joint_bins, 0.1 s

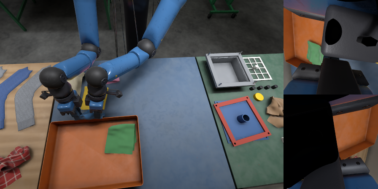R joints 7 22 106 7 -108 -99, 603 -253 105, 36 7 -93, 93 9 37, 7. L joints -39 37 79 -6 -93 -50, 594 -164 104, 38 -17 -91, -93 -9 -37, 6. Torso joints 601. Base. Camera 738 10 704, -39 5 -92, 0 100 6

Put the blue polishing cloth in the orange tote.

127 132 121 127 130 128 21 130 131 121 129 132 127 19 128 128 128 128
